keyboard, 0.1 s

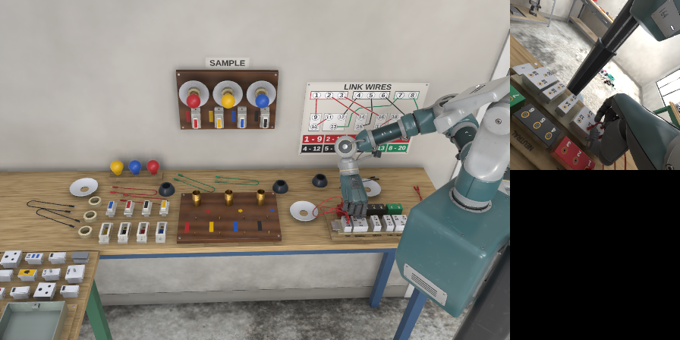R 355 1005 1038, 1 100 -5, 23 -5 -97, 3, tips 17 34 106, 18 61 107, 6 43 72, -10 41 63, -22 40 57. Base. Camera 1916, 2 63 78, 100 -3 0

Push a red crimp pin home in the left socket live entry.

> z3 index 1 -3 0
